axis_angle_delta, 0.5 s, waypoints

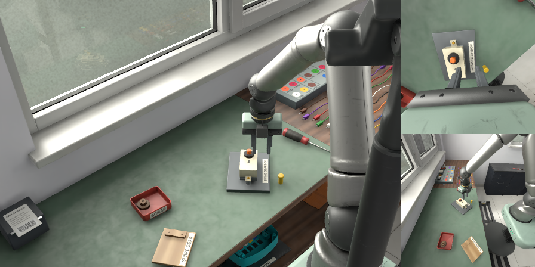R 460 -179 101, 0 -1 -100, -73 -69 0, 31. Base. Camera -283 645 1026, 62 -49 -61, -66 -75 -6

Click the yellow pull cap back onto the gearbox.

position: -6.6 -1.5 -4.1; rotation: 0.67 0.28 -0.69 0.7
